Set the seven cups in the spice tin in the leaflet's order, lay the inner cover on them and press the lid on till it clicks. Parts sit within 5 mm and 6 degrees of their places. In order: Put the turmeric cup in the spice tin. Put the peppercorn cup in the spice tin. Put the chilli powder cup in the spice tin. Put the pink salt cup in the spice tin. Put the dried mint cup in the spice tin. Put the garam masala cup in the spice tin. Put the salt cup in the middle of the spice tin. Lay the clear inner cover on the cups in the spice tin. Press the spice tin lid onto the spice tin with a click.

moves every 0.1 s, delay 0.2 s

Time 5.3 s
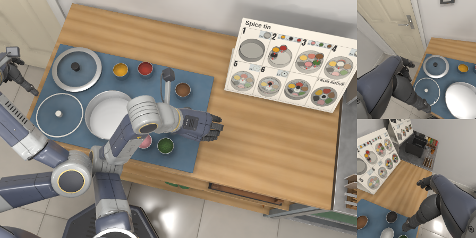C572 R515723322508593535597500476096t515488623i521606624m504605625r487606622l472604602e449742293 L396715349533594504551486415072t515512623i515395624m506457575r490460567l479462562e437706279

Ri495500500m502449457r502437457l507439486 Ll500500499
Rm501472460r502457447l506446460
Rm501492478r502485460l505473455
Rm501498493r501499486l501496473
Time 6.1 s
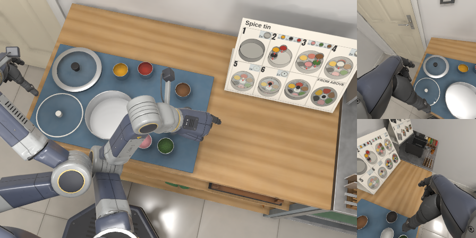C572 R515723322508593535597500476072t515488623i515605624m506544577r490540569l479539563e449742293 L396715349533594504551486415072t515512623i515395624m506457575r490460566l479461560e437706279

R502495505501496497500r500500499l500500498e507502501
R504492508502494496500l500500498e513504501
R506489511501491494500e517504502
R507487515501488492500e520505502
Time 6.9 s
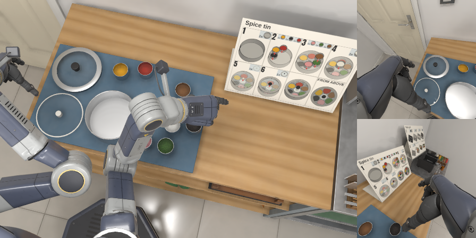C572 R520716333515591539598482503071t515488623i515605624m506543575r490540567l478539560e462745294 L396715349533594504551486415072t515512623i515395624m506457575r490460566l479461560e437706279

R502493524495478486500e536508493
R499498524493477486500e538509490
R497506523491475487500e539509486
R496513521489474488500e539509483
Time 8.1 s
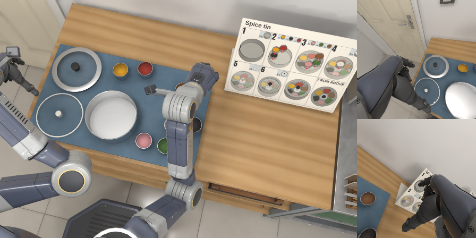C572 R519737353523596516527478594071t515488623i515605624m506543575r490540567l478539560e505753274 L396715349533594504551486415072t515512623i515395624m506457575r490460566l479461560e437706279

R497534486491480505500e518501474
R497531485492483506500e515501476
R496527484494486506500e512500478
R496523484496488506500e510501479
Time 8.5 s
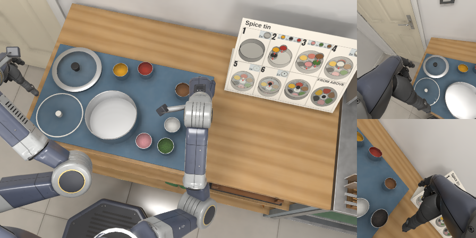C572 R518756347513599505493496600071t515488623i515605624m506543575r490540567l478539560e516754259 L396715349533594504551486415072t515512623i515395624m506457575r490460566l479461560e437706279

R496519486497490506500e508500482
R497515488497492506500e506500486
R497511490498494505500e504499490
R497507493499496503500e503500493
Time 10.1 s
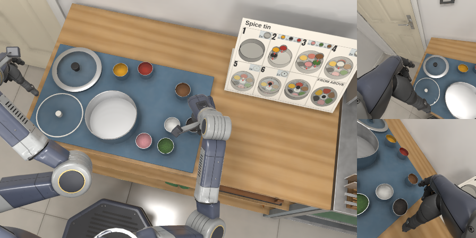C572 R516767339500600500474500597071t515488623i515605624m506543575r490540567l478539560e521755248 L396715349533594504551486415072t515512623i515395624m506457575r490460566l479461560e437706279

hold
L500497501501501500500
L501492507504502502500e498505505
L504486514508504503500e498508506
L508481520510506505500e497510508
L512475524513508507500e493513514
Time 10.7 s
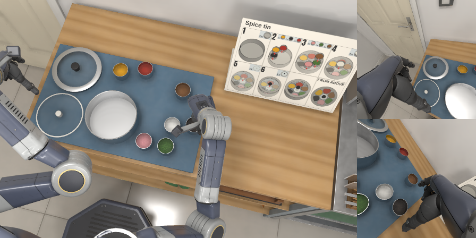C572 R516767339500600500474500597071t515488623i515605624m506543575r490540567l478539560e521755248 L397714350531595506550489414072t515512623i515395624m506457575r490460566l479461560e437707280

L518471527515510508500e493517514
L525470529517513509500e489519518
L534471530517515511500e487522519
L543476528516518513500e485523519
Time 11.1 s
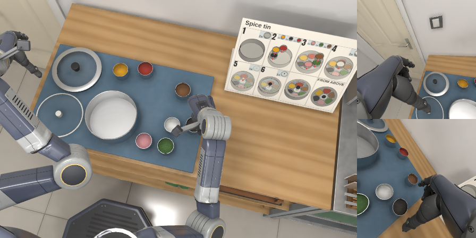C572 R516767339500600500474500597071t515488623i515605624m506543575r490540567l478539560e521755248 L403703362523595521539511408072t515512623i515395624m506457575r490460566l479461560e434712285

L551484526515521515500e482525520
L558497524512523515500e478527521
L563512520509524515500e475527521
L563526516505524515500e473526520
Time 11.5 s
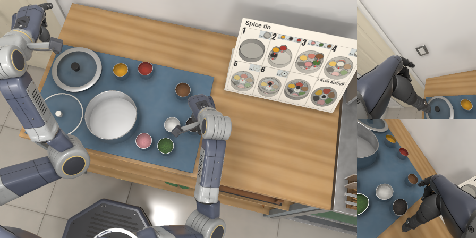C572 R516767339500600500474500597071t515488623i515605624m506543575r490540567l478539560e521755248 L425693377511591540503540408072t515512623i515395624m506457575r490460566l479461560e425725296

L558535512502524513500e471522520
L548536510501522510500e469516522
L537533509500519507500e468510523
L527533508498516505500e468505523
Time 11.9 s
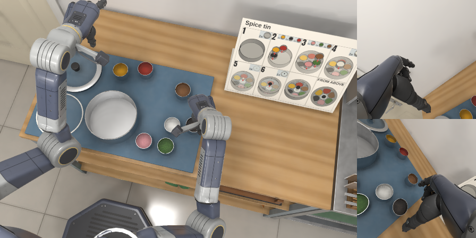C572 R516767339500600500474500597071t515488623i515605624m506543575r490540567l478539560e521755248 L452705384505590543461541418072t515512623i515395624m506457575r490460566l479461560e413733306

L518537508495513504500e467502522
L509542508493510503500e467501520
L501546509491508503500e467501517
L494549509490506503500e468500515
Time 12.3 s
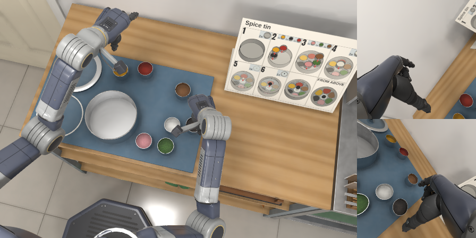C572 R516767339500600500474500597071t515488623i515605624m506543575r490540567l478539560e521755248 L464721388505593537440532426072t515512623i515395624m506457575r490460566l479461560e399735315

L487550508489504502500e469499513
L482548507488501502500e471499510
L479544507488499501500e475498508
L478539506490499500500e478499506
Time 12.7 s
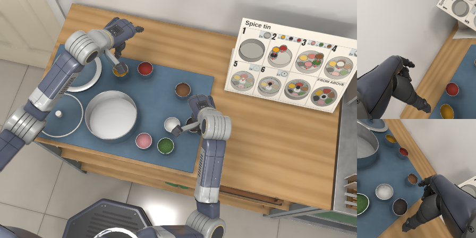C572 R516767339500600500474500597071t515488623i515605624m506543575r490540567l478539560e521755248 L461744391502598521434517427072t515512623i515395624m506457575r490460566l479461560e385735321

L478534504491498500500e480499504
L479528503492497500500e484498504
L482521503494497500500e488498503
L487515502496498500500e493499502
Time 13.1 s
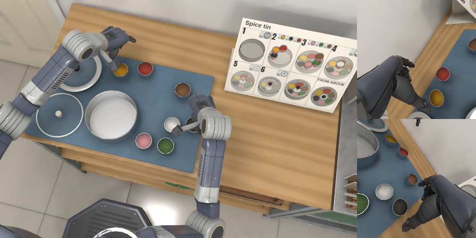C572 R515767339500600500474500597071t515488623i515605624m506543575r490540567l478539560e521755248 L453760393500600507435506424072t515512623i515395624m506457575r490460566l479461560e378735323

L492508500497499500500e497499501
Le499498501
L498499499
hold
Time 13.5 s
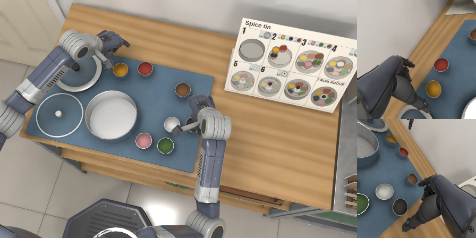C572 R515767339500600500474500597071t515488623i515605624m506543575r490540567l478539560e521755248 L447767394500600500438500422072t515512623i515395624m506457575r490460566l479461560e374735323

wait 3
L498499498
hold
L498499498
hold
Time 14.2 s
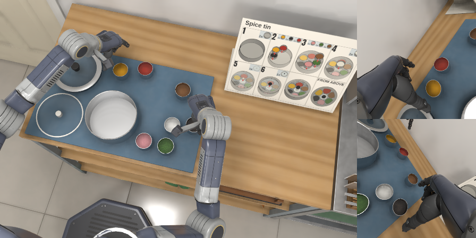C572 R516767339500600500474500597071t515488623i515605624m506543575r490540567l478539560e521755248 L447767394500600500438500422072t515512623i515395624m506457575r490460566l479461560e373735323

hold
hold
L499506499t500498501i500506502
L499515499t500490502i500516502
L499528498t500488501i500516501
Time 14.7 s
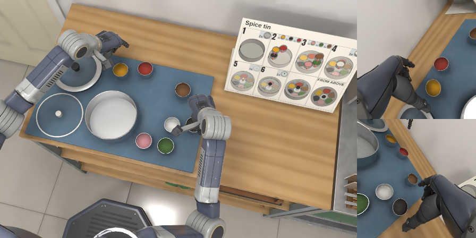C572 R516767339500600500474500597071t515488623i515605624m506543575r490540567l478539560e521755248 L446767394500600500438500422072t515512623i515395624m506457575r490460566l479461560e373735323

L499537498t500487501i500511500
L499538498i500502499
L499532499i500501500
L499522499t500497498
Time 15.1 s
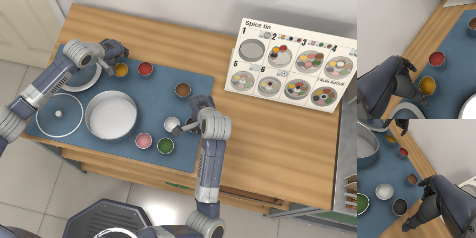C572 R515767339500600500474500597071t515488623i515605624m506543575r490540567l478539560e521755248 L447783394500600499438499422048t515497626i515412625m506457575r490460566l479461560e373741320

L499513499t500503500i500506500m500500499
L499507498t500497501i500512500m500500497r500500498l500499498
L499504498t500494500i500507500m500499500r499500500l500499500
L499501499i500505500m500500501r500500501
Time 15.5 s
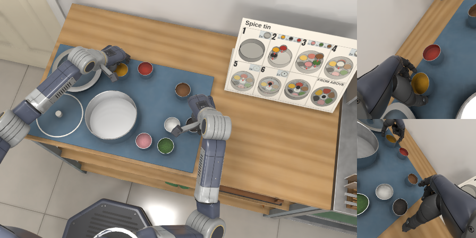C572 R516767339500600500474500597071t515488623i515605624m506543575r490540567l478539560e521755248 L447790393500600499438499422045t515497625i515418625m506457574r490460566l479461559e374744318

Lt500494499i500498500r500500501l500500501
Lt500504499i500501500
Lt500499500i500506500m500500499r500500499l500500499
Lt500495500i501511499m500500497r500500497l501500497
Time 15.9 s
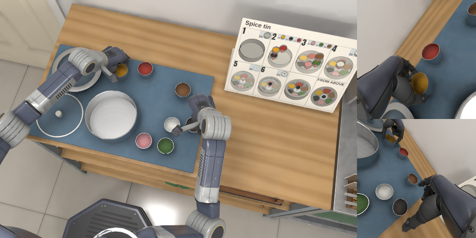C572 R515767339500600500474500597071t515488623i515605624m506543575r490540567l478539560e521755248 L447791393500600500438500422038t515491625i515420625m506457574r490460566l478461560e374744318

L499494499t500489500i501513498
L498488499m500500497r500500497
L498476499t501487499i501512498m500500497r500500497l501500498
L498465498m500500497l501500498
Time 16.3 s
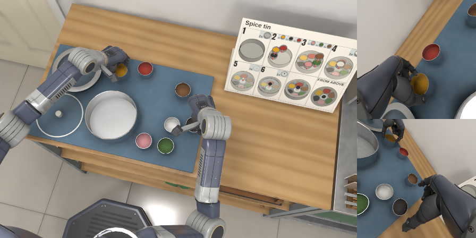C572 R516767339500600500474500597071t515488623i515605624m506543575r490540567l478539560e521755248 L447789393500600500438500422036t515492625i515425625m506456571r490460563l479461557e374743319

L495462488500502500500m500500497r500500497l500500498e489492505
L490466476m500500497r500500497l500500498e481500501
L485477465500502500500e477511494
L482486457500503500500m500500497r500499497l500499498e475518488
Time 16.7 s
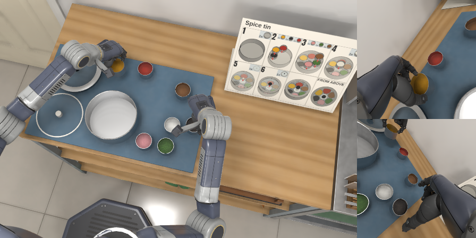C572 R516767339500600500474500597071t515488623i515605624m506543575r490540567l478539560e521755248 L445773389500600500437500423036t515491624i515425625m506456568r490460560l479460555e369742320

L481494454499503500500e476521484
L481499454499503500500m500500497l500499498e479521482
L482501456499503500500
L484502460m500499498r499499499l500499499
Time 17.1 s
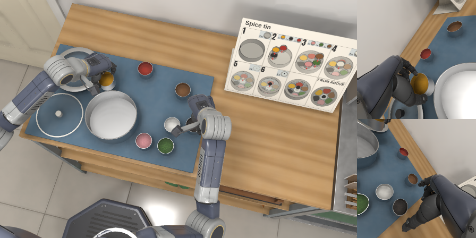C572 R515767339500600500474500597071t515488623i515605624m506543575r490540567l478539560e521755248 L438770372501600501434501425036t515491624i515425625m506456565r490459557l479459553e360748315

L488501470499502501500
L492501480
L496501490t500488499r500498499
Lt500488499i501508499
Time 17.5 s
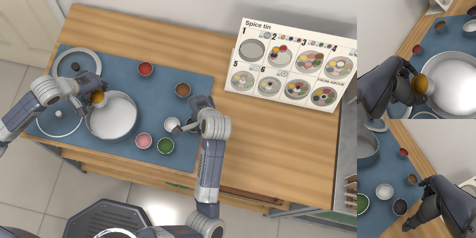C572 R515767339500600500474500597071t515488623i515605624m506543575r490540567l478539560e521755248 L431770356500600501431501427031t516488624i516429625m506455563r490459556l478458551e353757306

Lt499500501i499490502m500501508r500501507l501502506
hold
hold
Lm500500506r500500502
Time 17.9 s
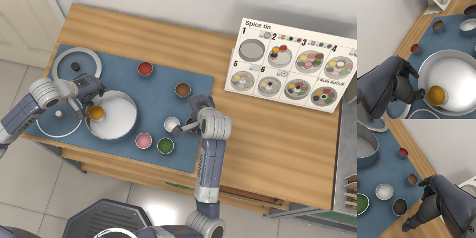C572 R515767339500600500474500597071t515488623i515605624m506543575r490540567l478539560e521755248 L431770356500600500431500427023t515480624i515428625m506457568r490459561l479460556e353758306

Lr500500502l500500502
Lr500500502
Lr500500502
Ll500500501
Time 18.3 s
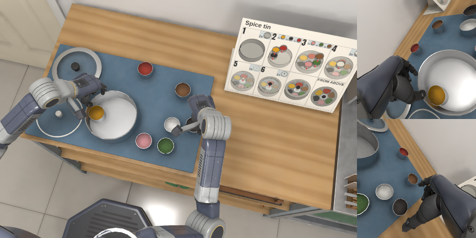C572 R515767339500600500474500597071t515488623i515605624m506543575r490540567l478539560e521755248 L431770356500600500431500427026t515482625i515425626m506457574r490459565l478461559e353758306

Lr500501501
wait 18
L498500498500498500500t500508500i500493500
L498501497500494500500t500510500i500490500
L497502495500490500500
L496502493500486500500
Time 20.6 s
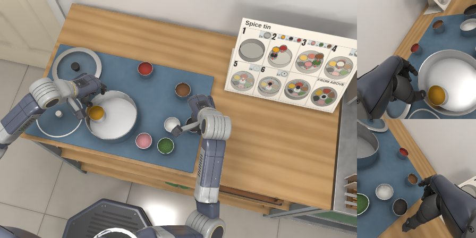C572 R515767339500600500474500597071t515488623i515605624m506543575r490540567l478539560e521755248 L431770356500600500432500426028t515483625i515423626m506457574r490460566l478461560e353758306

L495503492500484500500
L495504491501483500500
L495504491500483500500
L495504492500483500500
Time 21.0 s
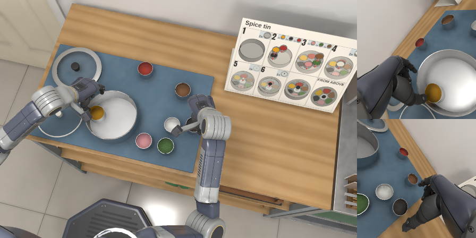C572 R515767339500600500474500597071t515488623i515605624m506543575r490540567l478539560e521755248 L430772353500600500448500414040t515491625i515415626m506457574r490460566l478461560e354760303

L495506493500484500500
L496509494500487500500
L497518496500492500500e500506492
L499526498
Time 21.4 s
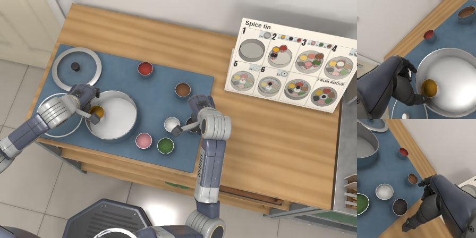C572 R515767339500600500474500597071t515488623i515605624m506543575r490540567l478539560e521755248 L427775350500600500474500403041t515491625i515415626m506457574r490460566l478461560e357764299

L499526499
L499521499
L499515499
L499510499t500496500i500504500
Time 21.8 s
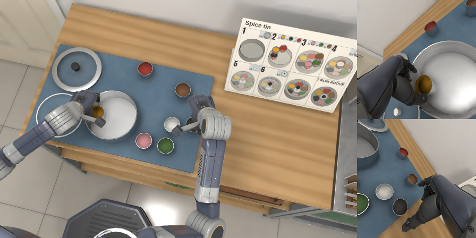C572 R515767339500600500474500597071t515488623i515605624m506543575r490540567l478539560e521755248 L427785349500600500479500402041t515491625i515415626m506457574r490460566l478461560e356768293

L499506499i500506500
L499503499t500496500i500504500m500500499l501500499
Lt501492499i501508499m500500497r500500497l501500498
L498501499t501489499i501510499l501500497
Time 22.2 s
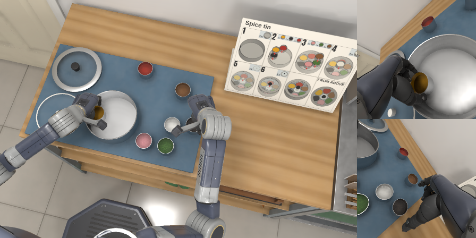C572 R515767339500600500474500597071t515488623i515605624m506543575r490540567l478539560e521755248 L427789349500600500479500402036t515489625i515418626m506457574r490460566l478461560e356769291

Lm500500497r500500497
Lt500488499i500512499m500500497r500500497l501500498
L499499500m500500497r500500497l501500498
L500496500500502500500m500500497l500500498
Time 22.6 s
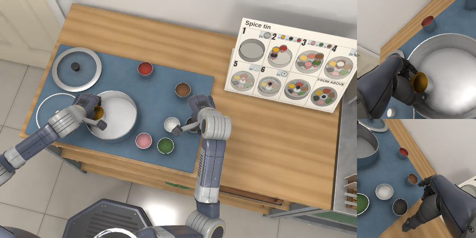C572 R515767339500600500474500597071t515488623i515605624m506543575r490540567l478539560e521755248 L427790349500600500479500402034t515487624i516419625m506457571r490460563l479461557e356769291

L501491499500504500500m500500497r500500497l500500498
L502490501500507500500
L503493503500512500500m500500497r500499497l500499498
L503496505500514500500
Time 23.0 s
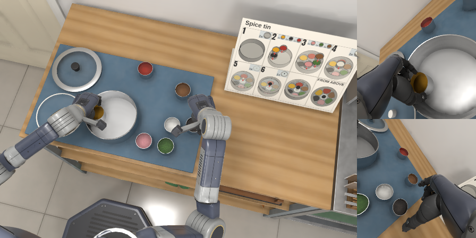C572 R515767339500600500474500597071t515488623i515605624m506543575r490540567l478539560e521755248 L428787349500600500474500403034t515487625i515420625m506456567r490460560l479460554e356768293

L503498507500515499500e491493507
L502499507500516499500m500499498r500499499l500499498
L502499507501517500500
L502499506500516500500
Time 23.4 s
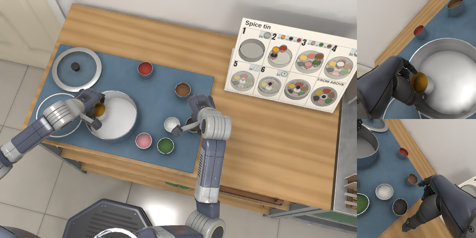C572 R515767339500600500474500597071t515488623i515605624m506543575r490540567l478539560e521755248 L429786352500600500457500410034t515487625i515420625m506456565r490460557l479459552e353766295

L502498506500514499500m500499499r500498499
L502499504500510499500
L501499502500507500500
hold
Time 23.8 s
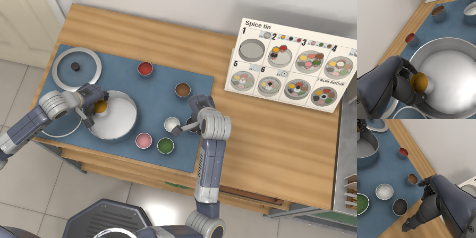C572 R515767339500600500474500597071t515488623i515605624m506543575r490540567l478539560e521755248 L431786355500600500435500424035t515487625i515420625m506455563r490458556l478459551e350763299

hold
L499500499
hold
hold
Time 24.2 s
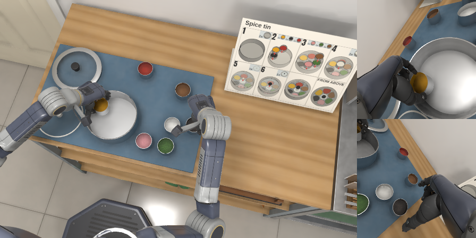C572 R515767339500600500474500597071t515488623i515605624m506543575r490540567l478539560e521755248 L431786356500600500431500427035t515487625i515420625m506455562r490457556l478459551e350763299

hold
Lt499488498i502512499
hold
hold
hold
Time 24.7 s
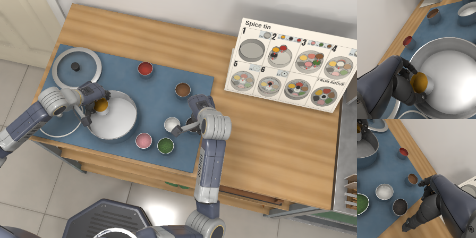C572 R515767339500600500474500597071t515488623i515605624m506543575r490540567l478539560e521755248 L431786356500600500432500427035t514487624i516419625m506455562r490457556l478459551e350763299

hold
hold
hold
Lt502488499
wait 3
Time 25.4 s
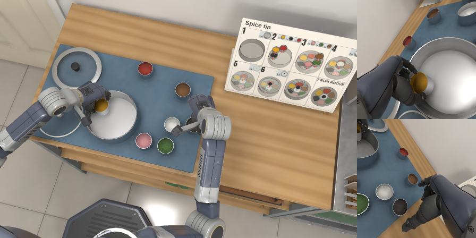C572 R515767339500600500474500597071t515488623i515605624m506543575r490540567l478539560e521755248 L431786356500600500432500427035t514487624i516419625m506455562r490457556l478459551e350763299

hold
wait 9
R499506499t500503501i500492502
R499515499t500511502i500483502
R499528498t500511501i500484501
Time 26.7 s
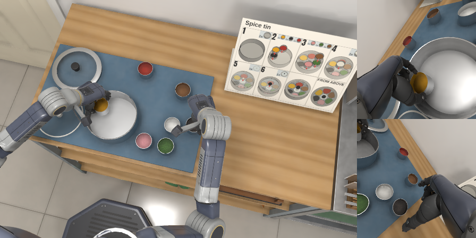C572 R515767339500600500474500597071t515488623i515605624m506543575r490540567l478539560e521755248 L431786356500600500432500427035t515487624i516419625m506455562r490457556l478459551e350763299

R498538498t500513500i500490500
R498538498t500509500 L498503500
R499531499t500503500i500495500m500500499r500501499 L497506500
R499521499t500503500i500499500 L498507500
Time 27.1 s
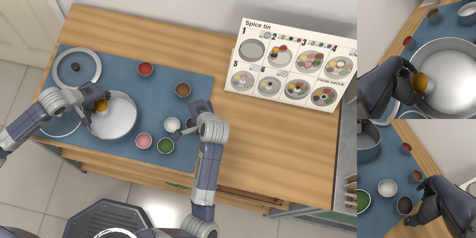C572 R515781338499600500474500597049t515502624i515588625m506543575r490540567l478539560e514762244 L431786356500600500432500427035t515487624i516419625m506455562r490457556l478459551e350763299

R499513499t500504500i500497500 L499507499t502491499i500509499
R499508499t500502500i500497500 L499504499t501497500i500503500
R499504499t500509500i500490500 L499501499t500501500i500499500
Rt500511500i500495500 Lt499502500i500498500
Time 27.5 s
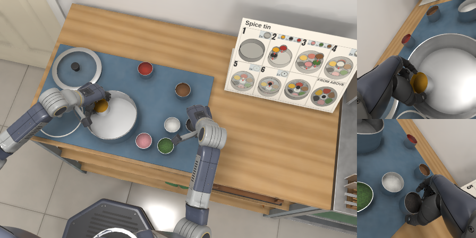C572 R515790338500600500474500597042t515506625i515585626m506543574r490541566l478539560e511764242 L431790356500600500432500427035t515488624i515420625m506455562r490457556l478459551e350764297

R499500499i500501500
Rt500500499i500497500 Li500499500
Rt500502500i501490499m501500498r500500498l501501498
R499498500t500505499i501484498m501500497r500500497
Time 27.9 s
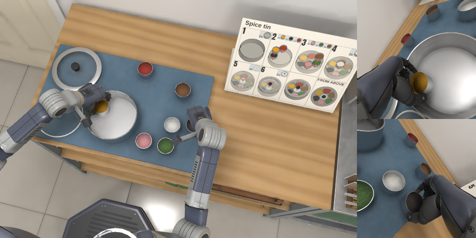C572 R515791338500600500474500597035t515512625i515581626m506543574r490541566l478539560e511765242 L431790356500600500432500427038t515489624i516417625m506455562r490457556l478459551e350764297

R499493499t500509500i501488499m500500497l501500497 L499493499m500501504r500500503l500500502
R500486499t501514499i501488499m500500497r500500497l501500497e508494502 L499485499t500495500i499504500m500502512r500502510l501502509
R500473499m500500497r500500497e514489506 L499474499500499498500t500493500i499507500
R496463499500499500500m500500497r500500497l500500498 L498467499499497496500t501495500i500505500m500500506r500502506l501501506
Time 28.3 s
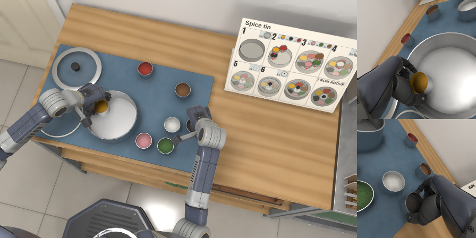C572 R515789338500600500474500597036t515509624i515577625m506543571r490540563l479539557e512763242 L430788356500600500432500427038t515490624i515417625m506455565r490458558l478459552e350763298

R482465500i501488498m500500497r500500497l500500498 L492471499498493493500t500498500m500500502l500500502
R467473500500498500500 L485481498497489490500t500497500i500505500e492504491
R456483500m500500497r500501497l500501498 L478492497496487489500t500497500m500500501
R451490500500499500500 L475499496496487489500t500496500
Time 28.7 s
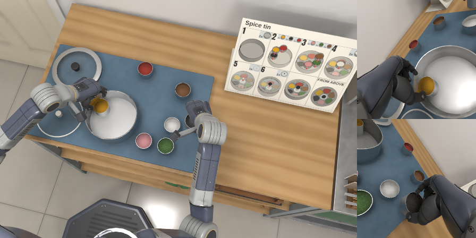C572 R510775339499600500473499596035t515511624i515578626m506544567r490540560l479540554e516760246 L429776356508600498438504422029t515484624i515423625m506457574r491460566l479461560e348763299

R449494500500499500500 L474501496496487489500t500500501i500501500
R450495500500498500500m500501498r499501499l500501498e494500514 L474501497496488489500t500496499i500505499m500500499l500500499
R450495500 L474502496496488489500t500498500i500501500m500499500l500501500
R450495500500499500500 L474502496497487489500t500496499i500504499l500500499
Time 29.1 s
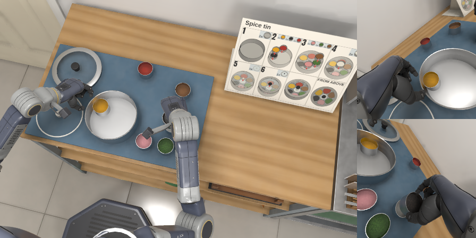C572 R491771339500600501471499596035t515511624i515578625m506544565r490541557l479540553e513761250 L420775355524597495454507412024t515481624i515427625m506457574r491460566l479461560e346768289

R449497500500499500500m500501499r500501499 L475502496497487489500t500500501i500499500m500500501l500500501
R450498500 L475502496496488489500
R450499500500498501500e489496522 L475504495496488488500i500498501
R450500501e488495523 L475506495496488488500
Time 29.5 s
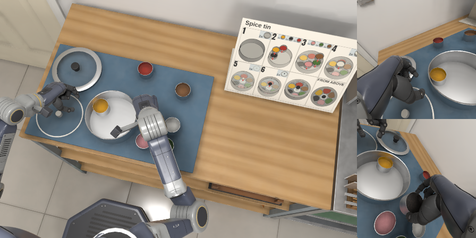C572 R466770340500600500469500595036t515511624i515578625m506545563r490542556l478541551e508761260 L408776353544590497476509403021t515478624i515429625m506456574r491460566l479461559e350776270

R450501500501499500500e484495524 L475509495496488489500
R451501500501499500500 L476511495497488490500
R454500500500499500500 L476513495497488490500
R459500500500499500500 L479513496497489490500
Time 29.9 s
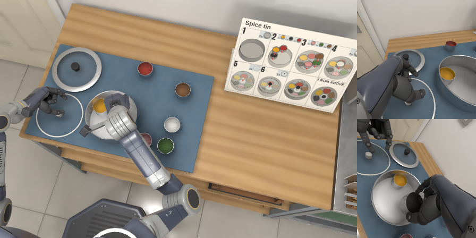C572 R444770340500600500467500594036t515511624i515578625m506545563r490542556l478541551e501758271 L397779352559581502496505400022t515479625i515427626m506457575r491460566l478461560e360779256

R471500500 L485509497497492493500
R483500499 L491505497498495496500
R493499499 L496502498
hold
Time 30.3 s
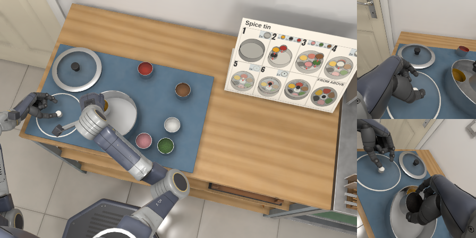C572 R429770341500600500466500594036t515511624i515578625m506545563r490542556l478541551e495757277 L390783351568573507510501400022t515479625i515427626m506457575r491460566l478461560e366779251

R500499499 L500499499500500500500
hold
hold
L500500499
